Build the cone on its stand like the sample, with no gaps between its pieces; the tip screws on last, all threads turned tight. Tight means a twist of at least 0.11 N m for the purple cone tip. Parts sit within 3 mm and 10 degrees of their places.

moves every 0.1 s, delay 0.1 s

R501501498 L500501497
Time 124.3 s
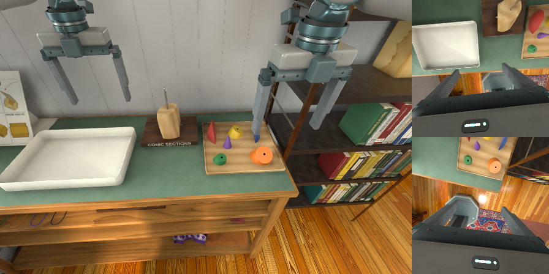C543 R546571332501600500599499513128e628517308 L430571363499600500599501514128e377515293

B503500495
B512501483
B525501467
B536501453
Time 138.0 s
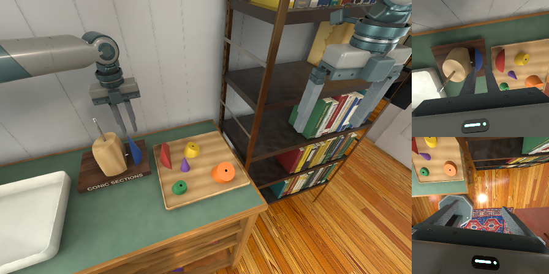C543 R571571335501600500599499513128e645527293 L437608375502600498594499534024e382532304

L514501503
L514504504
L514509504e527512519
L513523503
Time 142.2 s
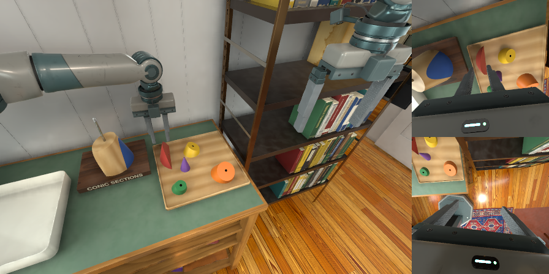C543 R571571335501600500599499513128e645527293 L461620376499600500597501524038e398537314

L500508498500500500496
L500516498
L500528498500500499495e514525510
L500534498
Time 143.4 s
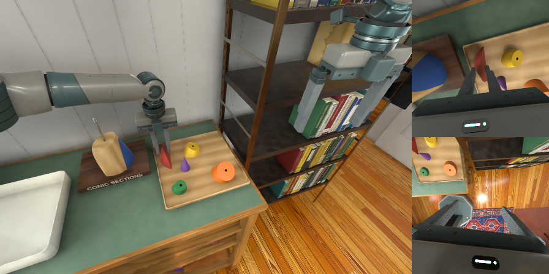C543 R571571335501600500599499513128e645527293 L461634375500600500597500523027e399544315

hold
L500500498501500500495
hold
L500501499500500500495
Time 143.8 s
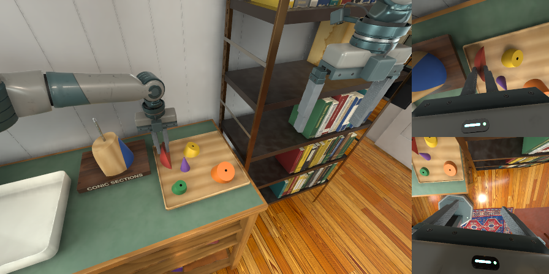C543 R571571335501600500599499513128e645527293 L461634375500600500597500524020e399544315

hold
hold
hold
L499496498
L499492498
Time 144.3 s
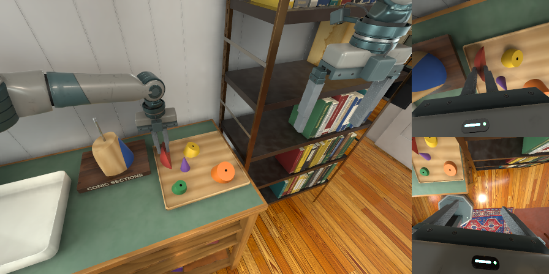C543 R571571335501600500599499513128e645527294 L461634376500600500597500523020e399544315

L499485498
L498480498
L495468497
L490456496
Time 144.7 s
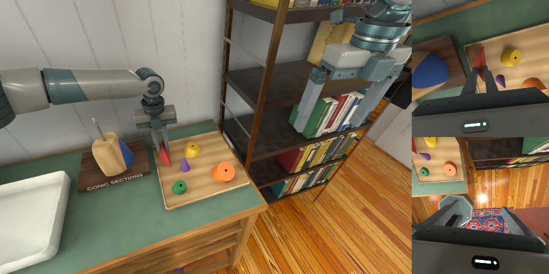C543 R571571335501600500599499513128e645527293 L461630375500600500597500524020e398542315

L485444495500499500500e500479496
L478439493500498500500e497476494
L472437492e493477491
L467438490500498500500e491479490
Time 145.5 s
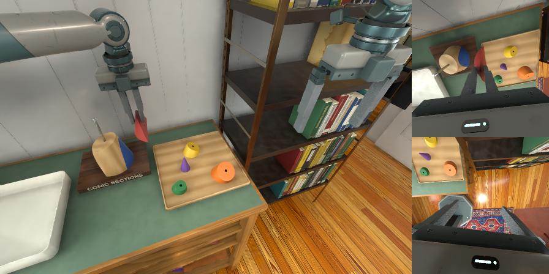C543 R571571335501600500599499513128e645527293 L445593372501600501597499526020e386523303

L449453486e488489486
L445458485499498501500e488491486
L441466484e484497484
L437477483500498500500e481504485
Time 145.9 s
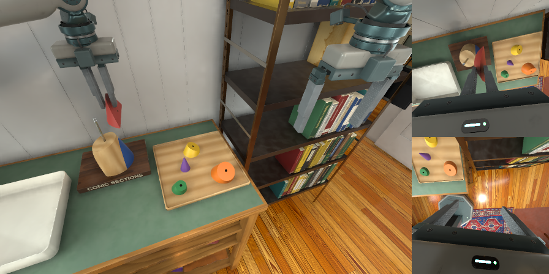C543 R571571335501600500599499513128e645527293 L428576368500600501596500528020e377516294

L437497483e478514486
L439517483500498500500e478522489
L447538485e481530495
L457551488e484534498
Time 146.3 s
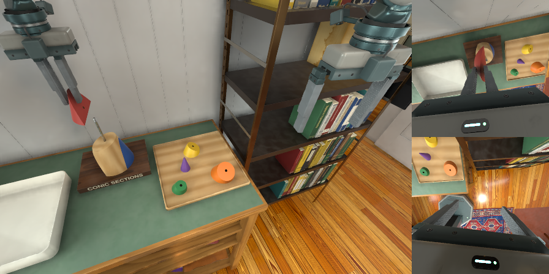C543 R571571335501600500599499513128e645527294 L407573363500600501595500530020e365518283

L469561490500498500500e489536504
L479566493e494537509
L488569495500498501500e500536515
L495569498e505536520
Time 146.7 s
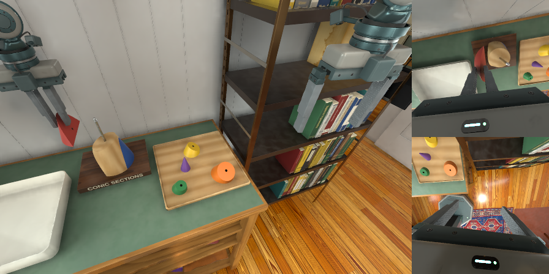C543 R571571335501600500599499513128e645527294 L395592360500600500595500532020e357528277

L501566499500498500500e509534524
L506559501e511531524
L507546501
L507531500
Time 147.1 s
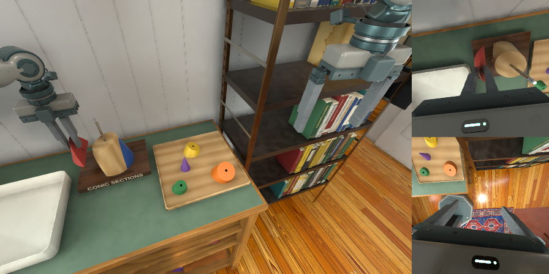C543 R571571335501600500599499513128e645527294 L394614360500600500594500533020e355538278

L504516500
L502507499
hold
hold
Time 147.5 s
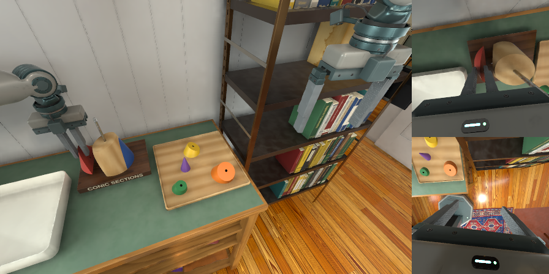C543 R571571335501600500599499513128e645527294 L396623360500600500594500534020e356541280

hold
L501503498
L501507498
L501512497
L501515497
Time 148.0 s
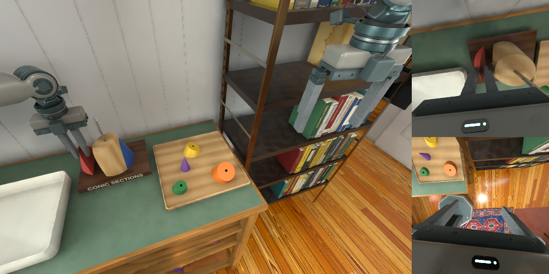C543 R571571335501600500599499513128e645527294 L396624360500600500594500534020e356542280

L501514498
L500511498500500500513
L500507498
L500503498
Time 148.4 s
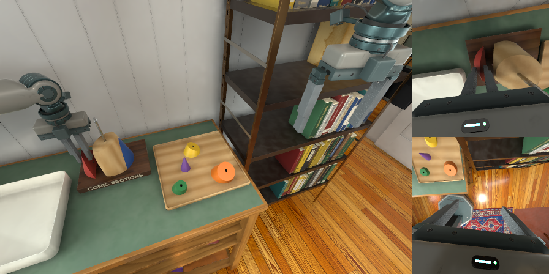C543 R571571335501600500599499513128e645527294 L396628360500600500594500534028e356544281

hold
hold
hold
L500493499
L500484499
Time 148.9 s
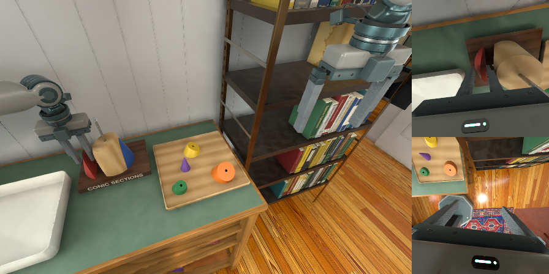C543 R571571335501600500599499513128e645527294 L396629360500600500594500534033e356544281

L500470499
L498462498500500500495e511486511
L491465495
L482475492
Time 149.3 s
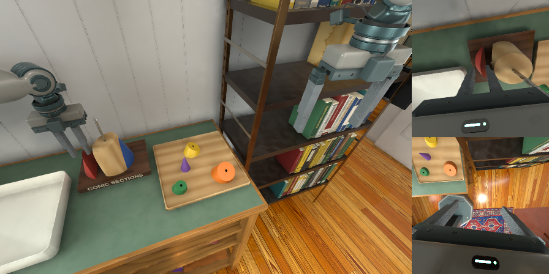C543 R571571335501600500599499513128e645527294 L396619360500600501594500534028e356541280

L477495490500500500495
L476514490
L481534492500500500495
L488547494
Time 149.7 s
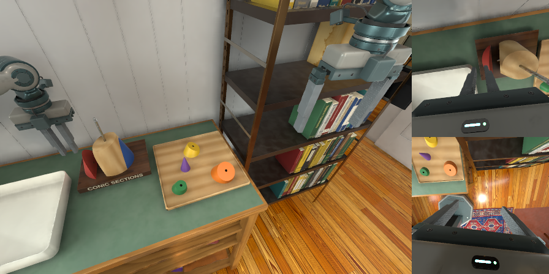C543 R571571335501600500599499513128e645527294 L388618358500600501594500534018e353539275

L494548496500500500496
L498540498e512522522
L504526500e514515523
L509515501e516510525
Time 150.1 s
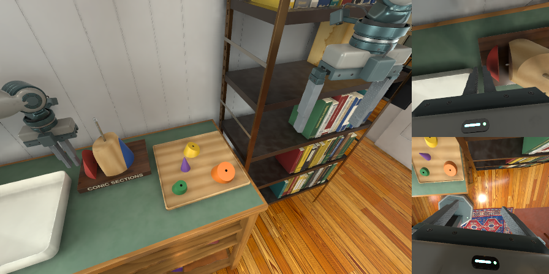C543 R571571335501600500599499513128e645527294 L386633357500600500594499533014e352546275

L513507503e518507527
L515503503
L517501504
L517501504
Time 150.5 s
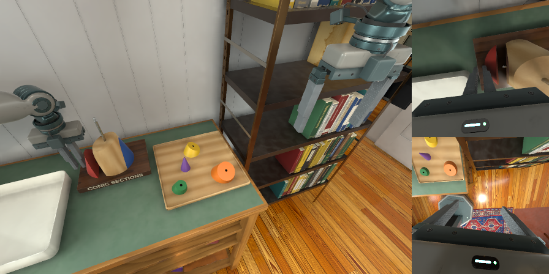C543 R571571335501600500599499513128e645527294 L390635358500600501594500534014e353547278

L515501504
L513501503
L509500502
L506500501
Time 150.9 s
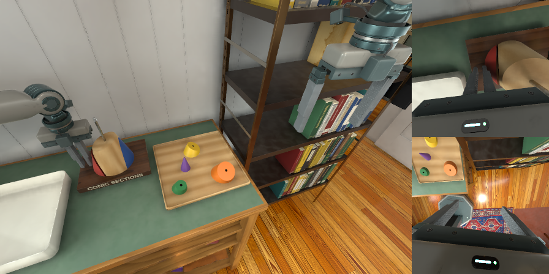C543 R571571335501600500599499513128e645527294 L395635360500600500594500534014e355547281

hold
hold
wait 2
L498493497
L495484495500499500505
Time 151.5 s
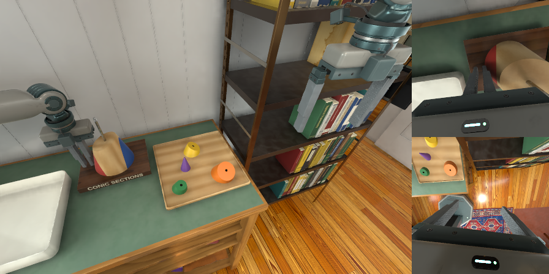C543 R571571335501600500599499513128e645527294 L396635360500600500594500534013e356547282

L494466491499497500500
L497453487498495499510
L511445485498493498500e510480510
L528446484497492498506e515478515
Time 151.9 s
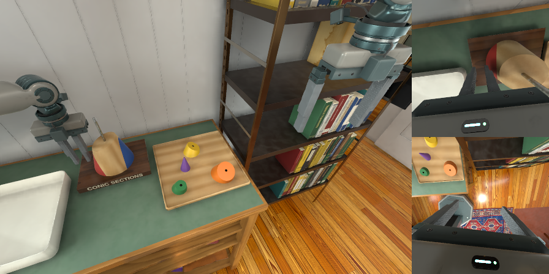C543 R571571335501600500599499513128e645527294 L394626358500600500593500536025e354543279

L545453485497491498500e522479524
L557462487496491498507e528484532
L564471488496491497500e533488538
L567477490496491497506e536489540
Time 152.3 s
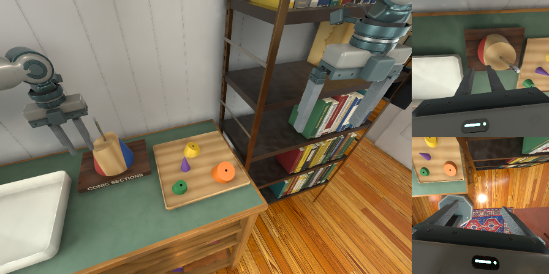C543 R571571335501600500599499513128e645527294 L407609354503600497589499545038e357534280

L569483490496490497500e538492540
L571487491497490496506e540495541
L572491492497490496500e543496541
L572493494497491496507
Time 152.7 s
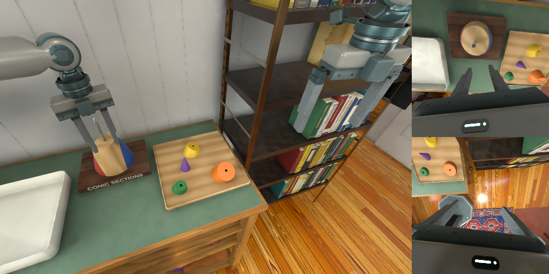C543 R571571335501600500599499513128e645527294 L430603351506600493583498555050e366529289

L572496494497491496500
L573498494497491496506
L573501495498491496500
L573503495498491496507e552507537
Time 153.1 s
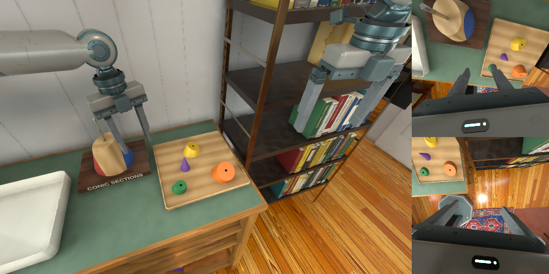C543 R571571335501600500599499513128e645527294 L454601349511599491577497564063e378526299

L572506496498491496500e553509535
L572508497498490496506e554511533
L571511497498490495500e554516531
L571513498498490495507
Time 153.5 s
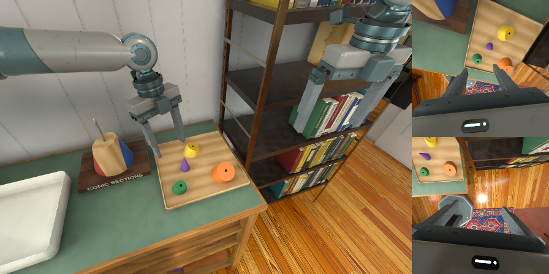C543 R571571335501600500599499513128e645527294 L478602348516598490569496572076e394525309

L570517499499491495500
L569520500499491496506
L567526501499491496500e555529523
L563532502499490496506e552533520
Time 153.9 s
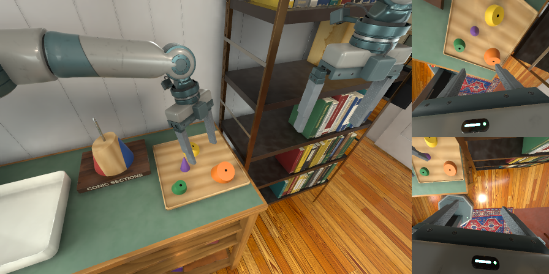C543 R571571335501600500599499513128e644527294 L502607348522597489561495579089e411528317

L553540504499491495500e545538517
L541545506499491496500e536545514
L523541506500494497500e523541510
L509532505501496498500
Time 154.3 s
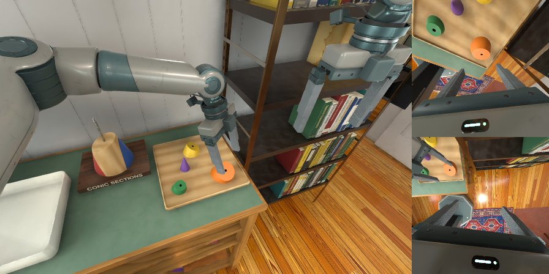C543 R571571335501600500599499513128e644527294 L521620350527596490552495586095e426535322

L501519502
L499509501
hold
hold
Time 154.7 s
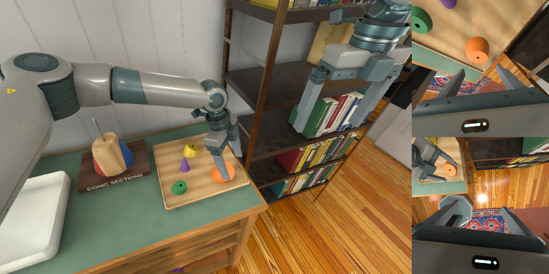C543 R571571335501600500599499513128e644527294 L524628351529595491548494587095e428541323

hold
hold
L497507499500500500497
L496515501500500500495
L493526504
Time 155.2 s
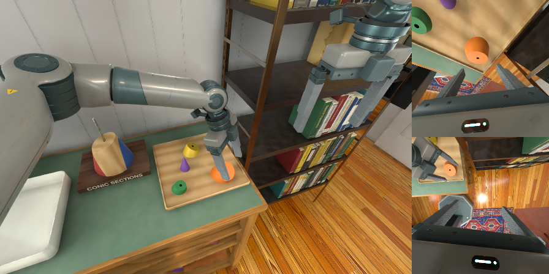C543 R571571335501600500599499513128e644527294 L524629352529595491548493587092e428541323

L492532506
L492531505
L493524503
L496513501
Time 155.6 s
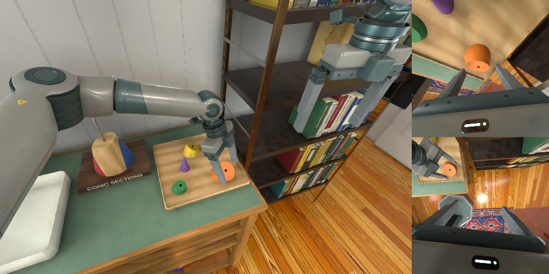C543 R571571335501600500599499513128e644527294 L522638354529595491549494587090e427548324

hold
hold
L499501498500499500474
hold
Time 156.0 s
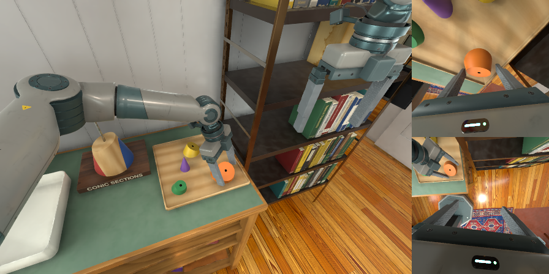C543 R571571335501600500599499513128e644527294 L521641354529595491549494587090e427550324

hold
L500500498
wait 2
L499494498
L497487499e505502501
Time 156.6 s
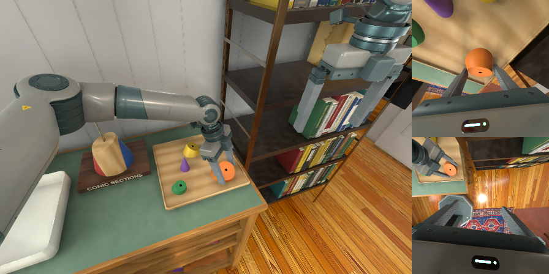C543 R571571335501600500599499513128e644527294 L521641354529595491548494588077e427550324

L492474500500498499500
L486462500500495499500
L475452501499490497500
L466447502498486497500
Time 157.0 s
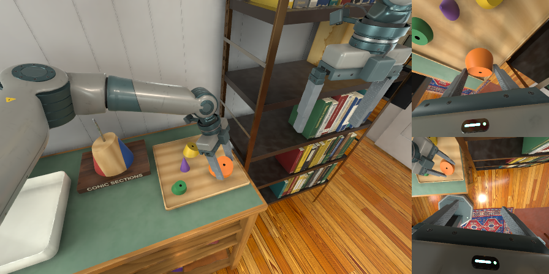C543 R571571335501600500599499513128e644527293 L518633354530595492545494589077e423545323

L457446504497484496500
L453448504497484496500e456484484
L449451505497483495500
L447454505498483495500
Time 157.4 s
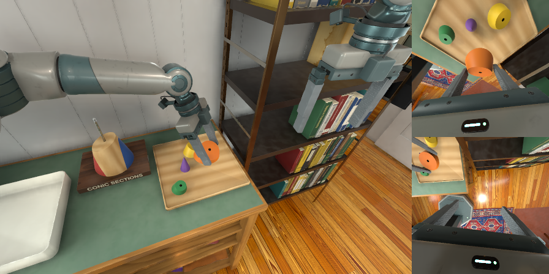C543 R571571335501600500599499513128e644527294 L504615356536593495528495596077e408536317

L445457505498483495500
L443459506498484496500
L442461506498483496500e460497475
L441462506499483496500e462498474
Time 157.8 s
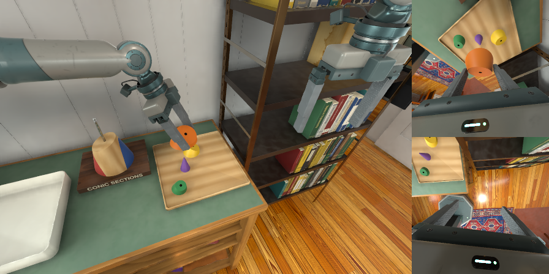C543 R571571335501600500599499513128e645527293 L486600359542591500508496600077e389529307

L440464506499483495500e463498472
L438466507499483495500
L437468507500484495500
L436470507500483495500
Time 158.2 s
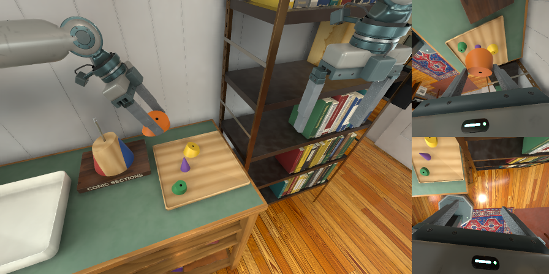C543 R571571335500600500599499513128e645527294 L465588362546588508487497599077e373525294

L435472507500483495500
L434474507500483495500
L433478508501483496500e480509479
L433483508501483496500e482510480
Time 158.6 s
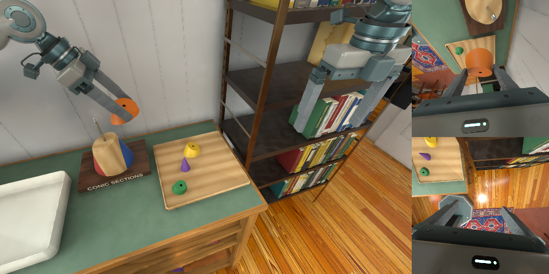C543 R571571335501600500599499513128e645527294 L444578365549585518468499595077e360526281

L435494508501484496500e485512483
L440506507501485496500
L456514505501489497500
L475517502501493498500
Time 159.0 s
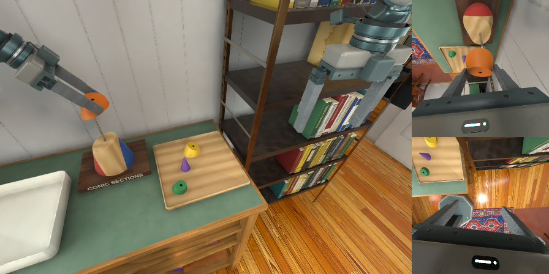C543 R571571335501600500599499513128e645527294 L422576368549582528451500587077e351528269

L490514500
hold
hold
hold
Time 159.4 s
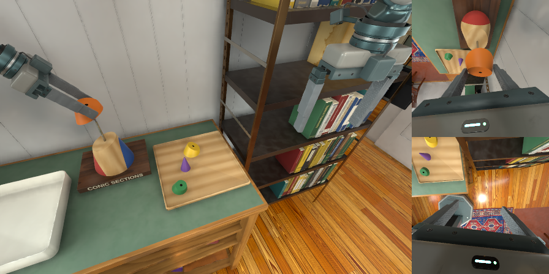C543 R571571335501600500599499513128e645527294 L418581368549582531447500585077e349532265

hold
L501503499
L502507499500501500500
L502510499
L502511499499501501500
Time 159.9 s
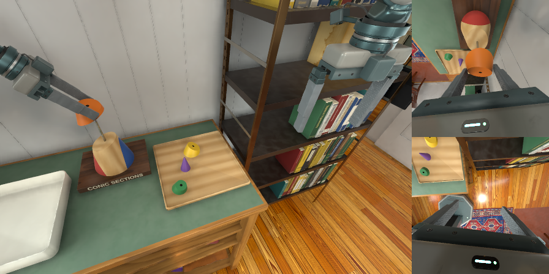C543 R571571335501600500599499513128e645527294 L418582369549582530448500585077e349532266

L501511498
L501513498
L500521498500500500500
L500529498
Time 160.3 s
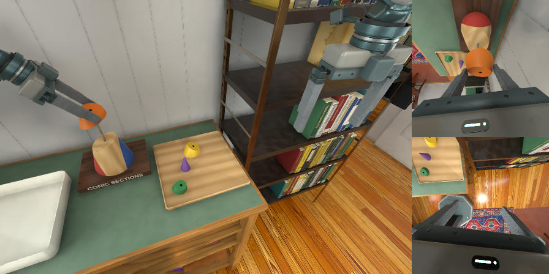C543 R571571335501600500599499513128e645527294 L418586369549582529449500586077e349534267

L500537498e507518519
L500541498e507519519
L500540498e508520521
L500538498e508519520
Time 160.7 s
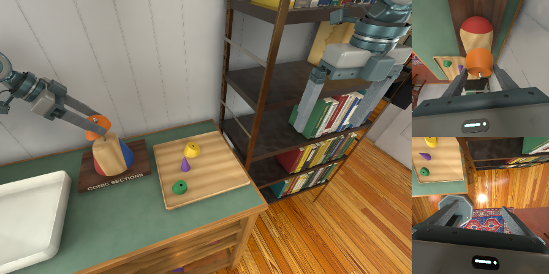C543 R571571335501600500599499513128e645527294 L418598369549582529449500586077e348538267

L500530498
L500522499500500500514
L500512499
hold
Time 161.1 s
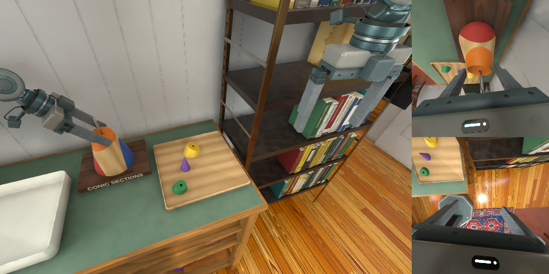C543 R571571335501600500599499513128e645527294 L418608369549582529449500586091e348542267

hold
hold
hold
L504494499
L509488500500501501500
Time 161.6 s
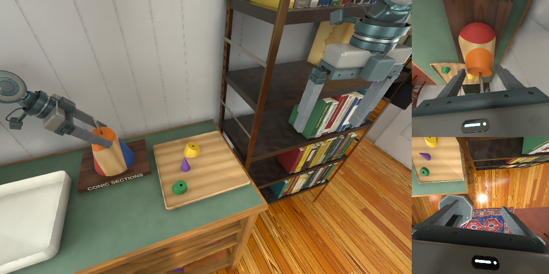C543 R571571335501600500599499513128e645527294 L418609369549582529449500586091e348543268

L519485502499509503500
L529487503497518505500
L535492504496527508500
L536497504496532510497e552496569
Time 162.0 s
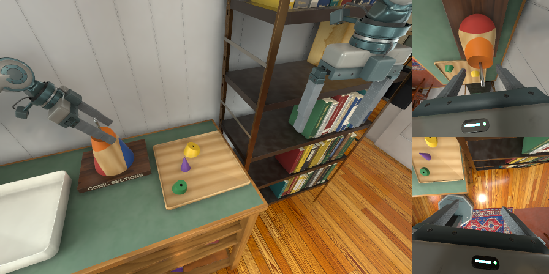C542 R571571335501600500599499513128e645527294 L425604370549584522460500591091e351541273

L535500503497535511500
L534501503498536512500
L533503503499537512500
L533505504500537512500
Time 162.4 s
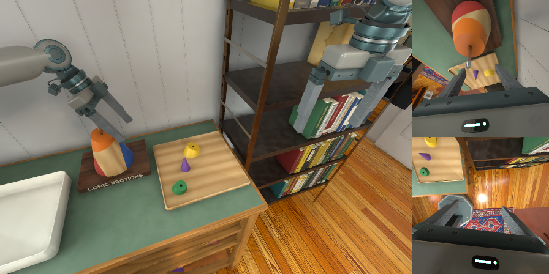C543 R571571335501600500599499513128e645527294 L436605372542591499499501600088e364538290

L532507505502537512500
L531507506503536512497e570504549
L530508507505536512500e569504544
L530507508506536511500e568504539
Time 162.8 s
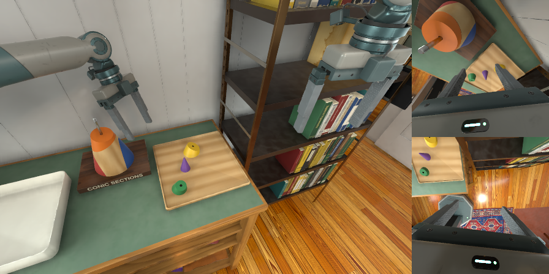C543 R571571335501600500599499513128e645527293 L447607374526596486541502591085e382536304

L530509508507537511500
L530509509508537510500
L530510510509536509500
L530510511509536507500
